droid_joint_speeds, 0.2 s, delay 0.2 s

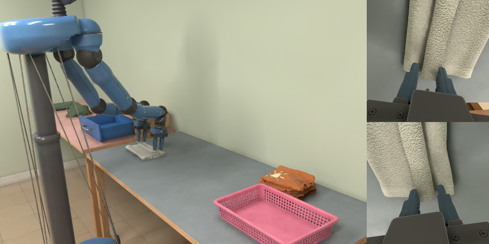R joints -28 34 44 5 -87 -64, 514 32 48, -18 0 -98, 98 1 -18, 33. L joints 5 21 66 -1 -97 -95, 514 261 48, -18 0 -98, -98 -1 18, 32. Torso joints 789. Base. Camera -452 -1856 759, 51 82 -25, 84 -54 -6

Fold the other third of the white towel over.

[-0.06, -0.22, 0.55, -0.07, -0.18, 0.08, 0.69, -0.01, -0.19, 0.44, 0.02, -0.08, 0.01, 0.69, 0.000, 0.000, 0.000, 0.00]
